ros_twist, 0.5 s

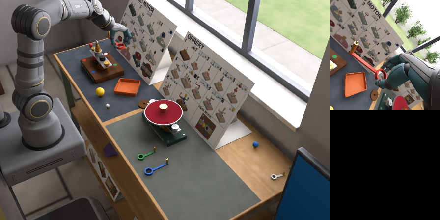R 474 208 243, -1 0 -100, 100 0 -1, 29, tips 13 18 104, 20 58 105, 5 59 105. Base. Camera -42 -1007 1043, 38 64 -66, 86 -52 0

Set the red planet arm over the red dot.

twist: {linear: {x: -0.024, y: 0.223, z: -0.052}, angular: {x: 0.00, y: 0.00, z: 0.67}}
gripper: {position: 0.014}
thumb: {thumb_x: 0.000, thumb_y: 0.000, thumb_z: 0.000}
index: {index_x: 0.000, index_y: 0.000, index_z: 0.000}
middle: {middle_x: 0.000, middle_y: 0.000, middle_z: 0.000}
cmd_vel: {linear: {x: 0.000, y: 0.000}, angular: {z: 0.000}}
